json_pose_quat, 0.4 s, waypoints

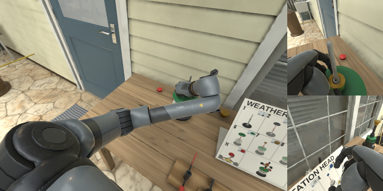R 595 -324 1082, 46 33 -82, 48 -87 -9, 25, tips 17 18 108, 26 74 109, 6 44 75, -13 40 67. L 669 170 915, 47 -6 -88, -1 -100 7, 18, tips 17 -22 108, 26 -69 110, 6 -44 75, -13 -40 66. Base. Head 36 44. Camera 117 48 1402, 58 42 -70, 58 -81 0
{"right": {"position": [0.595, -0.324, 1.082], "rotation": [0.114, -0.928, -0.225, -0.274], "gripper": 0.025, "thumb": [0.017, 0.018, 0.108], "index": [0.026, 0.074, 0.109], "middle": [0.006, 0.044, 0.075], "ring": [-0.013, 0.040, 0.067]}, "left": {"position": [0.669, 0.170, 0.915], "rotation": [0.034, 0.970, 0.005, 0.243], "gripper": 0.018, "thumb": [0.017, -0.022, 0.108], "index": [0.026, -0.069, 0.110], "middle": [0.006, -0.044, 0.075], "ring": [-0.013, -0.040, 0.066]}, "base": [0.000, 0.000, 0.000], "head": [0.622, 0.768]}

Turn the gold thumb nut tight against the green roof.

{"right": {"index": [0.027, 0.074, 0.109], "ring": [-0.013, 0.041, 0.066]}, "left": {"position": [0.670, 0.170, 0.915], "rotation": [0.068, 0.959, -0.140, 0.235], "gripper": 0.002, "thumb": [0.018, -0.030, 0.105], "index": [0.025, -0.059, 0.105], "middle": [0.006, -0.044, 0.072], "ring": [-0.013, -0.040, 0.063]}, "base": [0.000, 0.000, -0.001]}
